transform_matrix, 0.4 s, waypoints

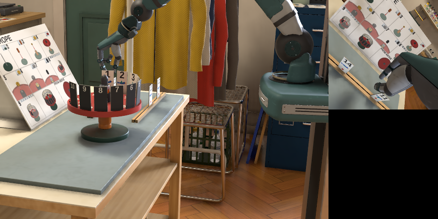R 654 -133 137, -1 -6 -100, 99 -15 0, 5, tips 15 33 124, 15 61 126, 6 44 74. Camera 363 1689 541, 5 -96 -28, -100 -6 2
matrix: 0.154 0.988 -0.012 0.654 0.986 -0.155 -0.062 -0.133 -0.063 -0.002 -0.998 0.137; gripper: 0.005; thumb: 0.015 0.033 0.124; index: 0.015 0.061 0.126; middle: 0.006 0.044 0.074

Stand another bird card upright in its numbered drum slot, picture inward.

matrix: 0.263 0.965 -0.020 0.647 0.963 -0.264 -0.060 -0.202 -0.063 -0.003 -0.998 0.112; thumb: 0.015 0.032 0.124
